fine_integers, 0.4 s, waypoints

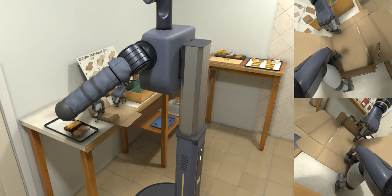R 427 -126 857, 0 7 -100, -3 100 7, 25, tips 17 19 106, 16 74 108, 6 43 74, -10 41 66, -22 39 59. L 424 78 882, -3 14 -99, -29 95 14, 58, tips 15 2 124, 15 -98 125, 6 -44 74, -10 -40 66, -21 -39 59. Base. Camera -469 1005 1591, 47 -77 -43, -86 -51 -2
42674,-12583,85748,-515,31357,1140,2465,1689,1908,10632,1632,7411,10788,609,4333,7382,-986,4065,6630,-2171,3904,5912,42432,7804,88235,4536,-30894,-2227,5795,1516,214,12419,1460,-9788,12525,643,-4375,7385,-982,-4010,6592,-2133,-3937,5913,0,0,0

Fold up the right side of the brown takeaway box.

42684,-12010,85639,-539,31371,1179,2349,1653,1940,10643,1621,7405,10792,607,4281,7406,-990,4081,6634,-2151,3904,5913,42254,8225,87623,4506,-30772,-2650,5211,1510,201,12422,1666,-8638,12636,644,-4326,7357,-985,-4013,6512,-2057,-3937,5879,0,2,1
